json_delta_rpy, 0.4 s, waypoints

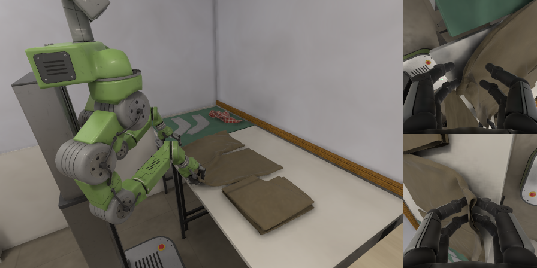R 365 -52 40, 52 13 -85, -85 3 -52, 2, tips 19 -8 144, 18 9 145, -18 11 145, -18 -6 143. L 367 279 44, 35 -24 -90, 86 -29 41, 56, tips 18 36 147, 18 -36 147, -18 -27 146, -18 28 145. Base. Camera 27 -805 684, 39 81 -44, 89 -46 -6

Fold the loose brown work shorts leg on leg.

{"right": {"position": {"x": -4.5, "y": 0.1, "z": 2.0}, "rotation": {"roll": 0.2, "pitch": -0.2, "yaw": 0.2}, "grip": 0.47, "thumb": {"thumb_x": 0.0, "thumb_y": -28.9, "thumb_z": 2.4}, "index": {"index_x": 0.0, "index_y": 29.0, "index_z": 1.7}, "middle": {"middle_x": 0.0, "middle_y": 26.1, "middle_z": 1.5}, "ring": {"ring_x": 0.0, "ring_y": -31.7, "ring_z": 3.7}}, "left": {"position": {"x": -4.5, "y": 0.1, "z": 2.0}, "grip": 0.48, "thumb": {"thumb_x": 0.0, "thumb_y": 2.4, "thumb_z": 0.1}, "index": {"index_x": 0.0, "index_y": -2.7, "index_z": 0.0}, "middle": {"middle_x": 0.0, "middle_y": -12.9, "middle_z": 1.1}, "ring": {"ring_x": 0.0, "ring_y": 11.4, "ring_z": 1.0}}, "base": {"forward": 0.5, "left": 0.0, "turn_left": 0.0}}
